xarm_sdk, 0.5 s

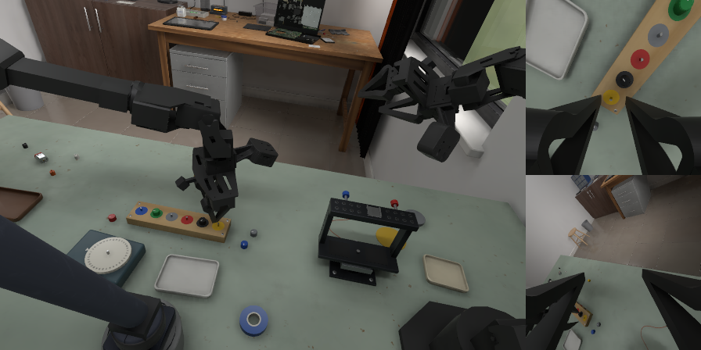R 386 -284 252, 53 65 -55, 41 -76 -50, 66. L 227 -28 55, 0 -3 -100, 85 52 -2, 28. Camera -152 -152 467, 78 8 -62, 17 -98 9
right.set_servo_cartesian([385.5, -284.0, 251.6, -137.9, -41.9, -2.6])
right.set_gripper_position(850)
left.set_servo_cartesian([226.8, -28.0, 55.0, -179.1, 1.5, 121.6])
left.set_gripper_position(362)

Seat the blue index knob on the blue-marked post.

right.set_servo_cartesian([385.4, -284.0, 251.4, -137.9, -41.9, -2.6])
left.set_servo_cartesian([204.6, -91.5, 47.3, -179.8, 5.7, 90.3])
left.set_gripper_position(359)
